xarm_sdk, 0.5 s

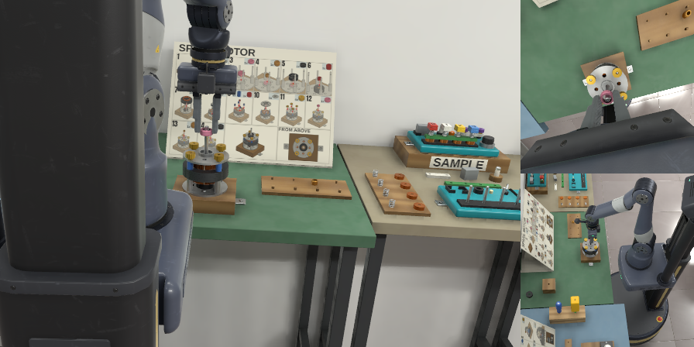R 331 -121 165, 0 0 -100, -4 -100 0, 23. Base. Camera -681 -148 491, 92 -8 -38, -6 -100 7
arm.set_servo_cartesian([331.0, -121.0, 164.8, 179.9, 0.1, -2.5])
arm.set_gripper_position(176)
base.move(0.0, 0.0, 0.0)

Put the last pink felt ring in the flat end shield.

arm.set_servo_cartesian([331.5, -120.7, 133.7, 179.8, -0.1, -2.5])
arm.set_gripper_position(0)
